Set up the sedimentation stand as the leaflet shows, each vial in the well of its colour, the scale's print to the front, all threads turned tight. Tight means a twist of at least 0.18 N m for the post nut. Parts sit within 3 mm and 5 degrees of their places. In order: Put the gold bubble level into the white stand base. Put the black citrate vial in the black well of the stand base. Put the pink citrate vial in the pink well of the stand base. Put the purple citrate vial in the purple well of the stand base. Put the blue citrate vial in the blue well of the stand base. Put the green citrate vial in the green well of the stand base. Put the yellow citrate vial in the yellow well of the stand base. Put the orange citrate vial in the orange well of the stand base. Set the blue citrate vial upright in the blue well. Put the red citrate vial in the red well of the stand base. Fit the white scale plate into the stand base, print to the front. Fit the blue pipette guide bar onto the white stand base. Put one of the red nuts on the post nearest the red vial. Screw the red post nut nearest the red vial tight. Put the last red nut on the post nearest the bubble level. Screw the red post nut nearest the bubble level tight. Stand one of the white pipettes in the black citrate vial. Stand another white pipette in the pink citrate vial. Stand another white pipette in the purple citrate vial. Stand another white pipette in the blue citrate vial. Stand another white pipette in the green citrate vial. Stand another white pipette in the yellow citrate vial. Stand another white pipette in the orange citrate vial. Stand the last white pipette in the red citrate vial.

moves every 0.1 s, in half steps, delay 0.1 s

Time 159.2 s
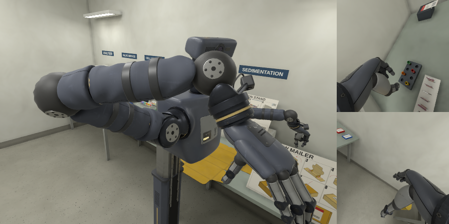C521 R540561311500600500571500429096t515488623i521606624m504606625r487607622l472604602e445527344 L711649499501600499401501488014t515473624i515433625m506456574r490460566l478461560e615605536

L578564471502520502500
L574566474500520500500
L570562478500518498500
L569558480500514498500
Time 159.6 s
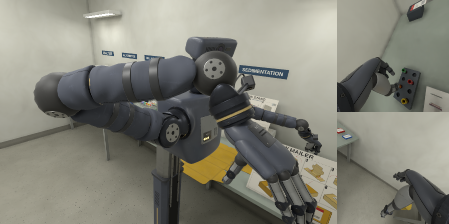C521 R540561311500600500571500429096t515488623i521606624m504606625r487607622l472604602e445527344 L727663494499600500400499502014t515473624i515433625m506456574r490460566l478461560e629602526

L558550479500510498500
L547542482
L529528487
L511514493
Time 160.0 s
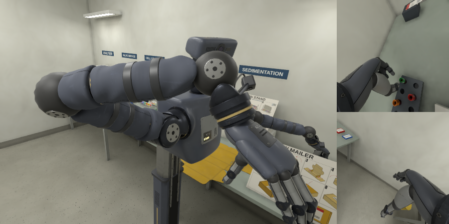C521 R540561311500600500571500429096t515488623i521606624m504606625r487607622l472604602e445527344 L737672491500600500400500506014t515473624i515433625m506456574r490460566l478461560e636609513

L502504498
hold
hold
hold
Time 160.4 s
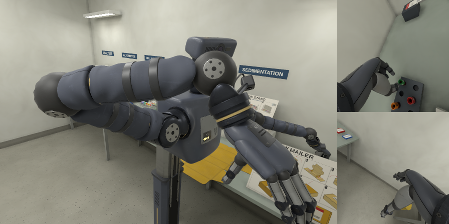C521 R540560311500600500571500429096t515488623i521606624m504606625r487607622l472604602e445527344 L737672490500600500400500506014t515473624i515433625m506456574r490460566l478461560e637609512

hold
hold
hold
L498510498500502500500
L497524494
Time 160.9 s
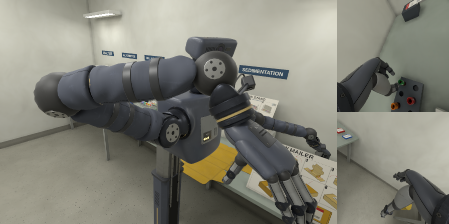C521 R540561311500600500571500429096t515488623i521606624m504606625r487607622l472604602e445527344 L737673490500600500400500507014t515473624i515433625m506456574r490460566l478461560e637610511

L497534494
L498538496502500502500
L498532498
L498526498500500500500
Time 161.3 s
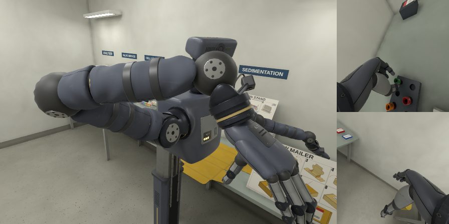C521 R540561311500600500571500429096t515488623i521606624m504606625r487607622l472604602e445527344 L737680489500600500400499507014t515473624i515433625m506456574r490460566l478461560e637613508

L500514500
L500504500
hold
hold
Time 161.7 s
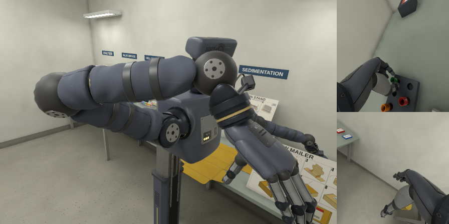C521 R540561311500600500571500429096t515488623i521606624m504606625r487607622l472604602e445527344 L736682489500600500400500507014t515473624i515433625m506456574r490460566l478461560e637614507

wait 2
Lt500496500i500504500
hold
Lt500496500i500504500
Lt500496500i500505500
Lt500496500i500505500
